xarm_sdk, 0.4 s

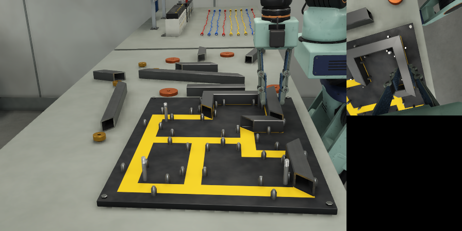R 215 343 915, 0 0 -100, -100 0 0, 29. Base. Camera 324 1313 1251, 13 -92 -37, -99 -12 -5
arm.set_servo_cartesian([215.2, 343.2, 915.4, 179.8, 0.1, -90.1])
arm.set_gripper_position(181)
base.move(0.0, 0.0, 0.0)

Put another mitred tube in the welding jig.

arm.set_servo_cartesian([214.9, 342.8, 903.7, 179.8, 0.0, -90.2])
arm.set_gripper_position(0)
base.move(0.0, 0.2, 0.0)
